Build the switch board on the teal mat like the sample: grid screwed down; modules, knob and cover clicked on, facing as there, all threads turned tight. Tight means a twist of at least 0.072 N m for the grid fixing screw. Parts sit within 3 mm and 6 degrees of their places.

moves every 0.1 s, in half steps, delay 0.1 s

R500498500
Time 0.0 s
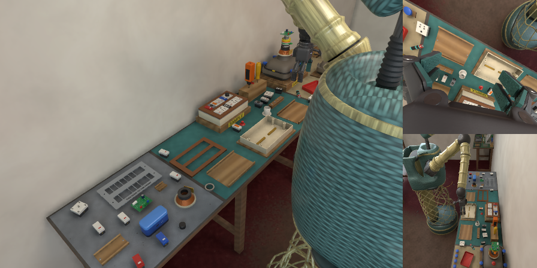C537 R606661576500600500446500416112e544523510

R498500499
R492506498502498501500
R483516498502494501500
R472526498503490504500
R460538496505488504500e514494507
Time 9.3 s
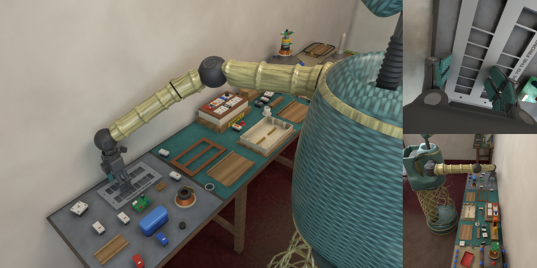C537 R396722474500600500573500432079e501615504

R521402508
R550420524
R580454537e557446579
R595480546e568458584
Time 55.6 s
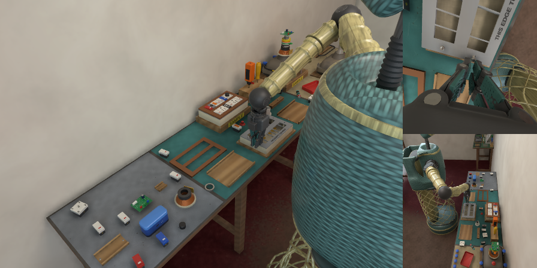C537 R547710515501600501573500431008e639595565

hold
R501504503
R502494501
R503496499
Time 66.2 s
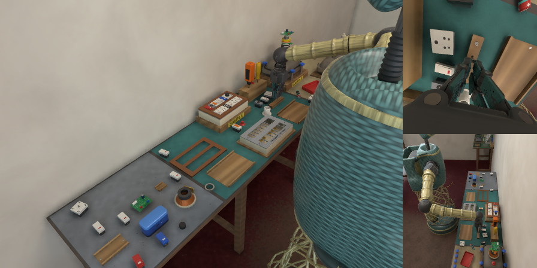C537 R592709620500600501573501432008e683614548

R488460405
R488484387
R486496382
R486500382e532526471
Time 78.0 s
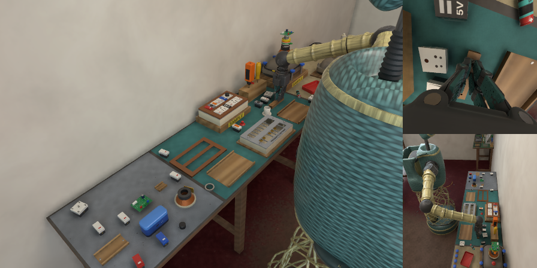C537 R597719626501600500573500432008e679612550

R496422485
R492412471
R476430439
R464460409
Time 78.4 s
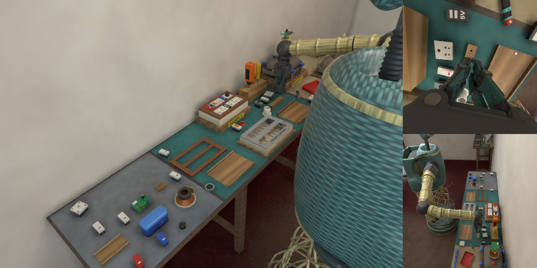C537 R595701621500600500573500431008e687617545

R458484393
R456496390
R456502390
R458502390
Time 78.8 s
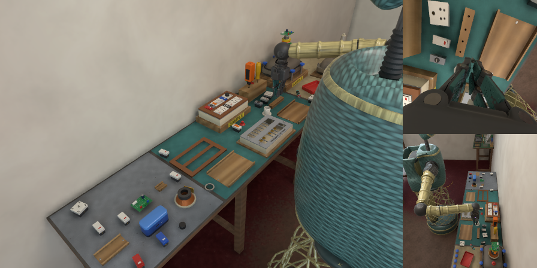C537 R586699598500600501573500431008e690619542

R457502392
R458502393
R459506396
R462512404
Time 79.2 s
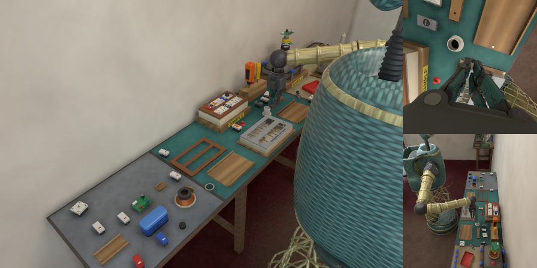C537 R578699578500600501573500431008e690619542

R473524431
R485532462
R497526488
R504518502499500502500
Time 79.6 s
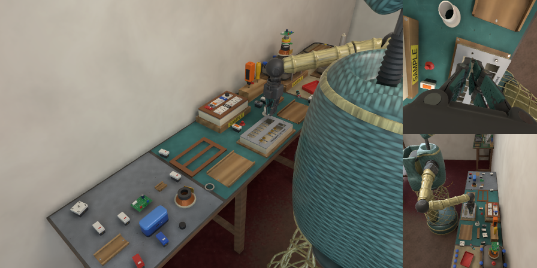C537 R572702565501600501573500432008e687617545

R507514508
R506512510
R502508505
R497502496
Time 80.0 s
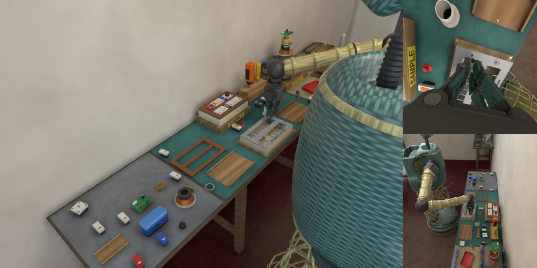C537 R574705566500600500573500432008e688617544

hold
R495498491
R496500494
hold
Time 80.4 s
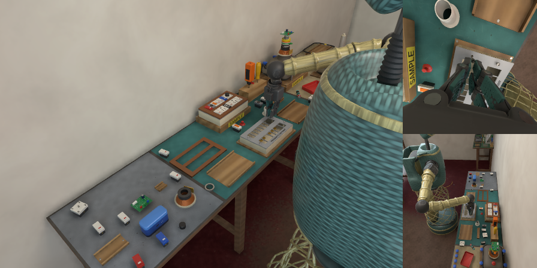C537 R573706566500600500573500432008e687617545

hold
hold
hold
hold
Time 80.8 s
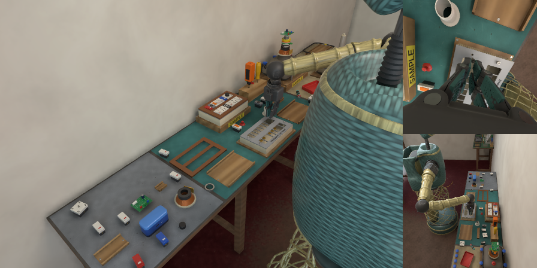C537 R573705565500600500573500432008e687617545

R502502505
R505502509
R505502509
hold
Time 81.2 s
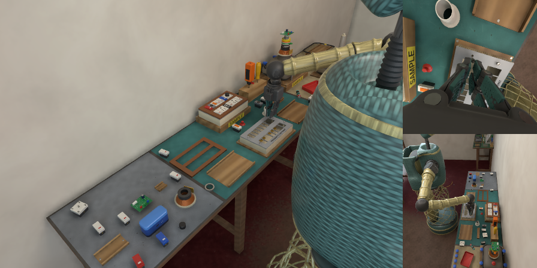C537 R573706566500600500573500432008e687617544

hold
hold
hold
hold
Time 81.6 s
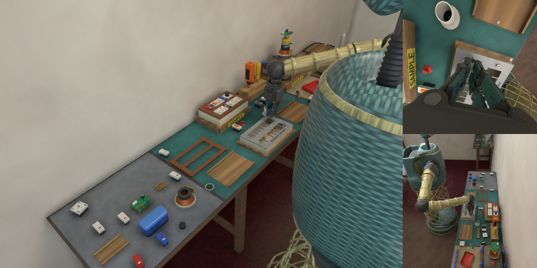C537 R574706567500600500573500432008e687617544

hold
hold
R500500500
hold
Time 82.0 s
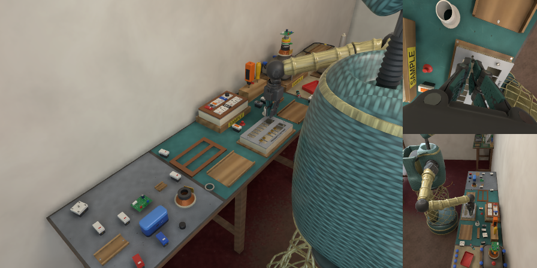C537 R573705566500600500573500432008e687617545

hold
R504510502
R502518501
R501514498
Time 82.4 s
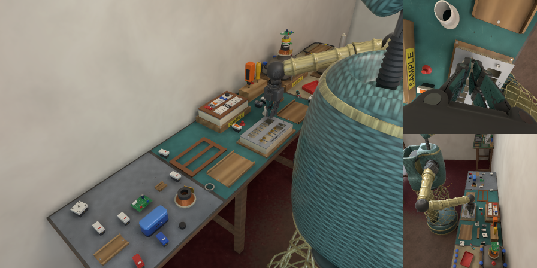C537 R574707567500600500573500432008e687617544

R499506497
R499502497
hold
hold
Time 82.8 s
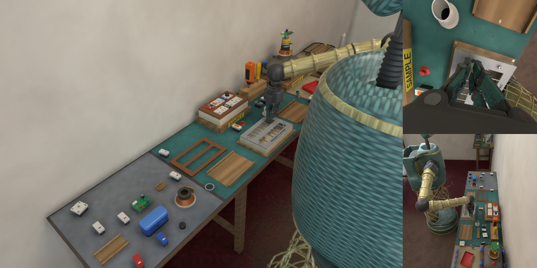C537 R574709567500600500573500432008e687617545

hold
hold
R499498497
R499496497
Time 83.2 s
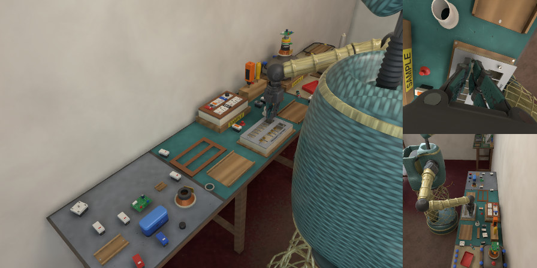C537 R574709567500600500573500432008e687617545

hold
hold
hold
R498502499
R496506498
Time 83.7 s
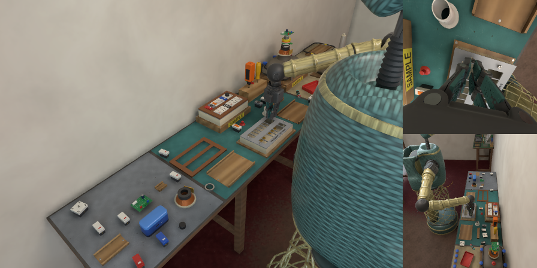C537 R574709566500600500573500432008e687617545

R496510498
R498512499
R501512498
R501516498
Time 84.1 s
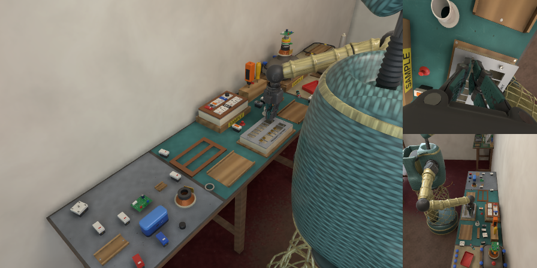C537 R573710566500600501573500432008e686616546

hold
hold
R501508498
R503500499
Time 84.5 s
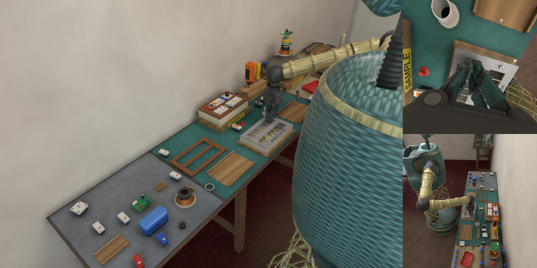C537 R573710566501600502573500432008e685616546

R503498499
R503498499
R501500498
R499506497
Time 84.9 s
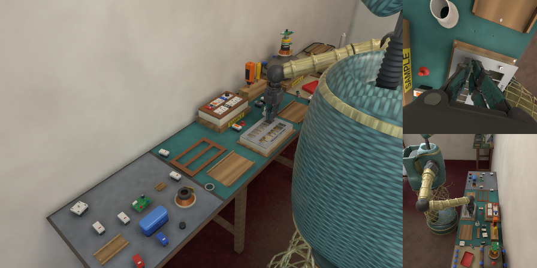C537 R574710566500600500573500432008e686617545

R498510499
R500510500
R501506498
hold
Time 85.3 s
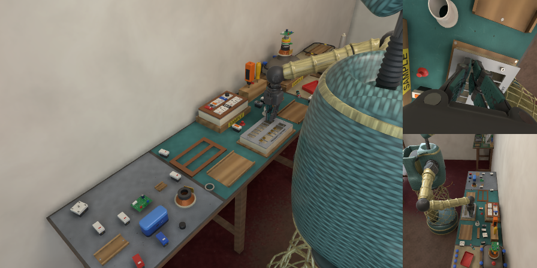C537 R574712566500600500573500432008e686616546

hold
R501502498500500500510
hold
hold
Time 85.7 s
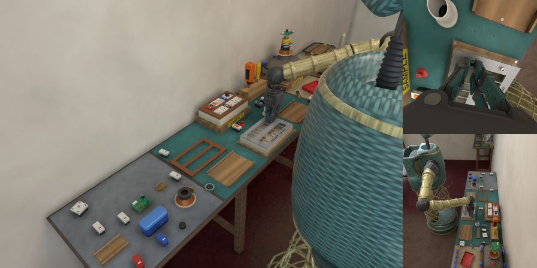C537 R574712566500600500573500432018e686616546

hold
R498484499
R497460501
R491440514500500500540
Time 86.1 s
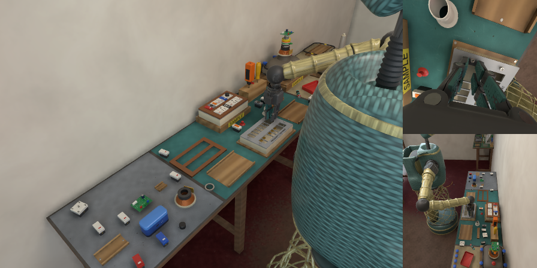C537 R574710567500600500573500432018e686616545

R479430539500500500540
R466430561500500500540
R460438574500500500530
R458442577500498500500
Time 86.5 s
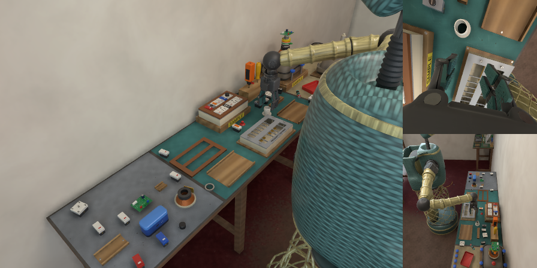C537 R569695576500600500573500432063e684615547

R459444576
R459442576
R458442577
R459442576
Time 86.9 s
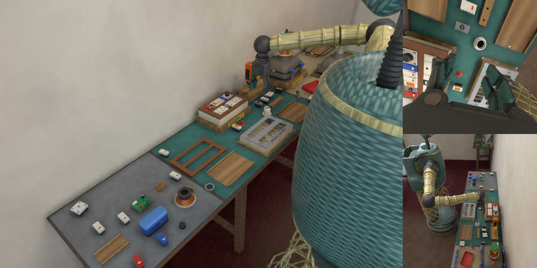C537 R560683594500600499573500432066e673607553

R459442576503498499500
R461442577
R464442578
R479446581
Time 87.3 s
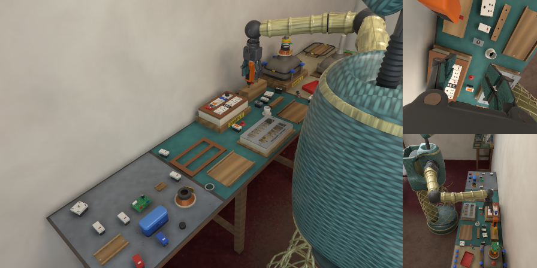C537 R551669614500600500574500433066e657595560

R500456587
R515470592
R520486592500498500500
R520498578
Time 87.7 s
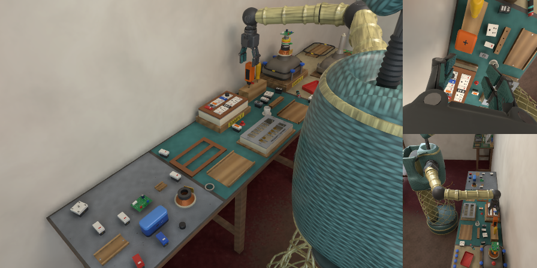C537 R552662631500600499574500433066e650590562

R514502553
R508504529
R505502509
R499502497
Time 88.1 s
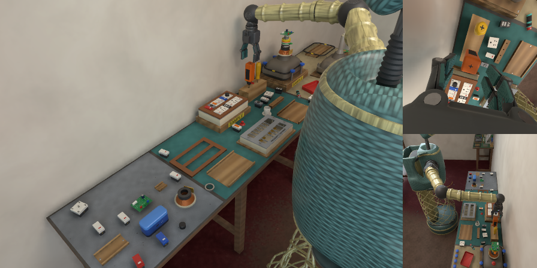C537 R555663643500600499575499434066e644588563

R497502492
R495500491503500499500
R495500491
R495500491
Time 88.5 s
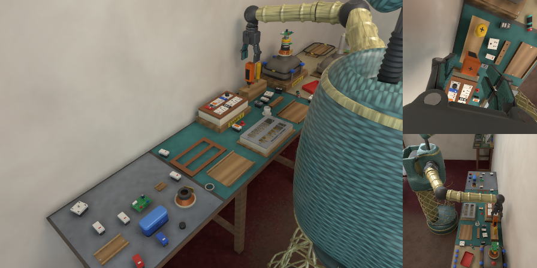C537 R556664643500600500575500434066e645588563

R497500492
R497500492
hold
hold
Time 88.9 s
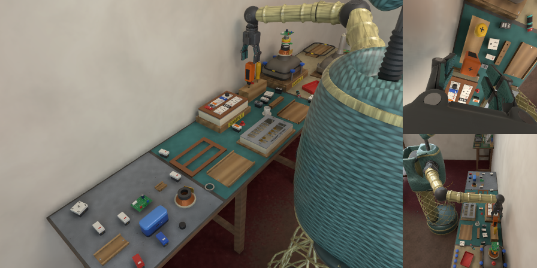C537 R556665643500600500575500433066e645588563

hold
hold
hold
R498500495
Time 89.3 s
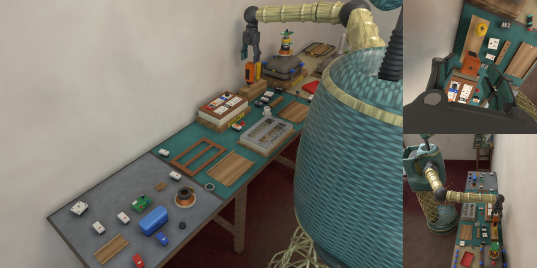C537 R555665642500600500575500433066e645588563

R499502493
hold
hold
hold
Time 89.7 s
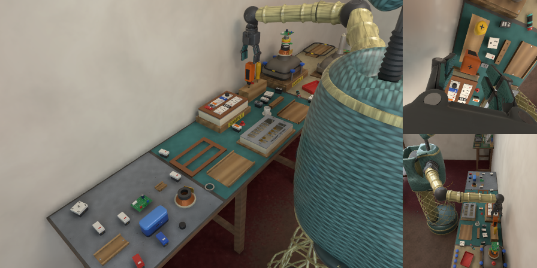C537 R555665642500600500575500433066e645588563

R501522498500502500500
R501544498500506500500
R501558498
R501562498e488526506
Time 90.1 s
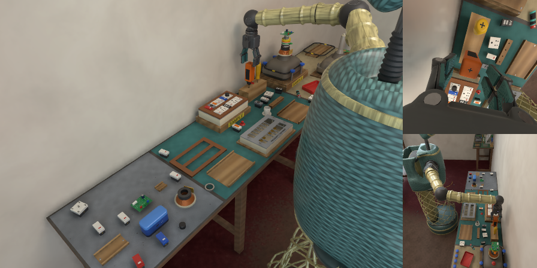C537 R555670642500600500573500432066e645589563

R501562498
R503560499
R501552498
R501544498
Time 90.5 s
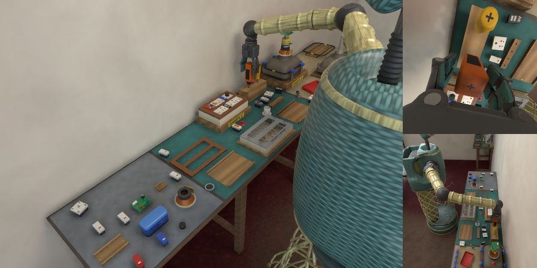C537 R555683642500600500573500432066e643592564

R501524498
hold
hold
R497498496500500500460
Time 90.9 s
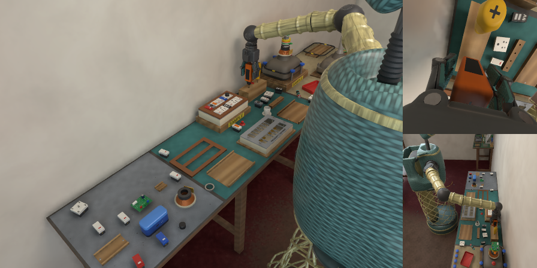C537 R556688642500600500573500432066e641594564

R497498496500500500460
R498500495500500500460
R498500495500500500472
R500500496
